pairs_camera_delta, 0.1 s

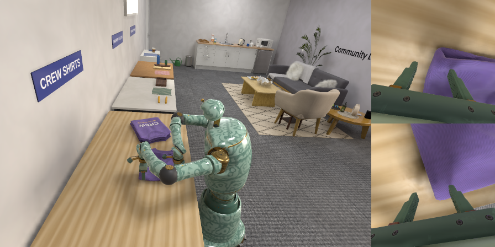R -61 330 1378, -10 83 55, -6 -56 83, 64. L -264 321 1353, -10 83 55, -6 -56 83, 64. Base. Camera 1781, 9 -88 -46

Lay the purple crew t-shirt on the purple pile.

R: position x=+0 y=+17 z=+10 rotation rx=-0.1 ry=-0.1 rz=+0.0 | L: position x=-3 y=+17 z=+10 rotation rx=+0.0 ry=+0.0 rz=+0.1 | base forward=+0 left=+0 turn_left=+0.0
